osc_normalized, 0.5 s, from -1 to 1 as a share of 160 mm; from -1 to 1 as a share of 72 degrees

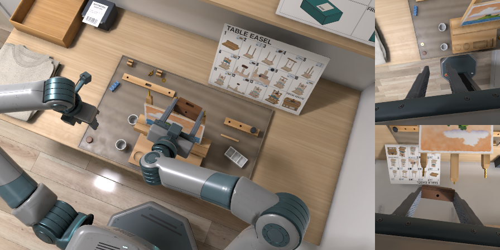R 552 17 420, 85 5 -52, 1 99 10, 79. L 389 298 366, 0 0 -100, 7 -100 0, 44. Camera 235 -135 1455, 25 12 -96, 43 -90 0

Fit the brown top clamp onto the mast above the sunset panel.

[0.101, 0.198, -0.115, -0.046, -0.159, 0.028, -0.08, 0.002, 0.003, -0.002, 0.000, 0.000, 0.000, 0.32]
